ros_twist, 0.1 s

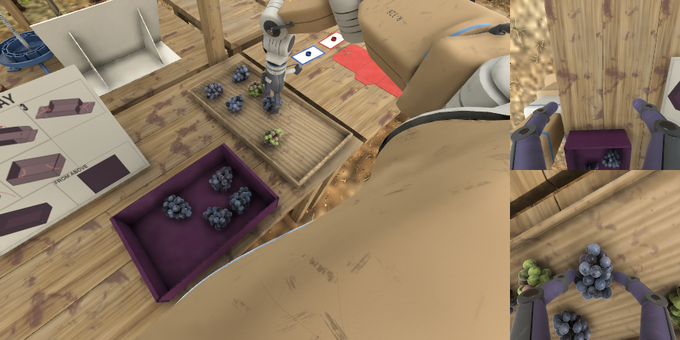R 488 -473 32, 10 -5 -99, -91 40 -11, 52, tips 0 -35 146, 0 34 146. L 301 322 191, 0 0 -100, 100 2 0, 111, tips 0 64 146, 0 -63 147. Base. Head -40 59. Camera 70 -44 584, 38 -33 -86, -65 -76 0

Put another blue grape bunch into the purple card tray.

right_twist: {linear: {x: -0.002, y: 0.000, z: 0.028}, angular: {x: 0.00, y: 0.00, z: 0.00}}
right_gripper: {position: 0.038}
right_thumb: {thumb_x: 0.000, thumb_y: 0.000, thumb_z: 0.000}
right_index: {index_x: 0.000, index_y: 0.000, index_z: 0.000}
left_twist: {linear: {x: 0.000, y: 0.000, z: 0.000}, angular: {x: 0.00, y: 0.00, z: 0.00}}
left_gripper: {position: 0.111}
left_thumb: {thumb_x: 0.000, thumb_y: 0.000, thumb_z: 0.000}
left_index: {index_x: 0.000, index_y: 0.000, index_z: 0.000}
cmd_vel: {linear: {x: 0.000, y: 0.000}, angular: {z: 0.00}}
head: {pan: 0.00, tilt: 0.00}
